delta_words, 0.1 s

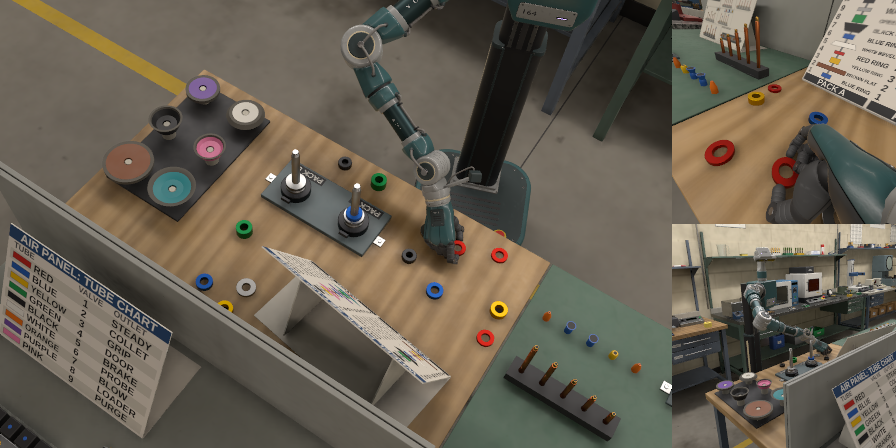R 358 1659 947, 48 87 -13, -24 -1 -97, 24, tips 17 19 107, 17 73 108, 6 44 75, -10 40 66, -21 39 60. Base. Camera 2506, 3 85 52, 100 -4 0

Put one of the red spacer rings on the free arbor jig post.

R down 1 tipaway 0 close 5t500502500i501496500m500500501r500500499l500500500 B500500500
